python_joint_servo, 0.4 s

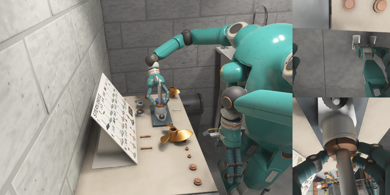R joints 64 68 -63 98 118 -59 -148, 445 -155 881, -10 64 -76, -99 -1 12, 38, tips 0 -27 145, 12 30 146, -12 25 146. L joints 54 97 -52 143 -94 75 -27, 276 308 907, 0 0 -100, 0 -100 0, 126, tips 0 75 145, 12 -74 147, -12 -74 147. Torso joints 471. Base. Camera 535 842 1453, -2 -88 -47, -100 5 -5
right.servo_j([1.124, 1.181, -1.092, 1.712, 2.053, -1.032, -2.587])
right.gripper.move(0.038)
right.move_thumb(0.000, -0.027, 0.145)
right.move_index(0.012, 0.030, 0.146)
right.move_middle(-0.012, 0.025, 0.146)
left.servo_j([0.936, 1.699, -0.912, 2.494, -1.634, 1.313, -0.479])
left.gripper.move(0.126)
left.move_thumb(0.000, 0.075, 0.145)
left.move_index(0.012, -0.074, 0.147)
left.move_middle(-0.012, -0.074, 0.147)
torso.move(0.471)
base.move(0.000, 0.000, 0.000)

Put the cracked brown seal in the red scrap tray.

right.servo_j([1.160, 1.209, -1.089, 1.737, 2.078, -1.052, -2.561])
right.gripper.move(0.036)
right.move_thumb(0.000, -0.026, 0.145)
right.move_index(0.012, 0.026, 0.146)
right.move_middle(-0.012, 0.027, 0.146)
left.servo_j([0.934, 1.696, -0.914, 2.492, -1.635, 1.313, -0.480])
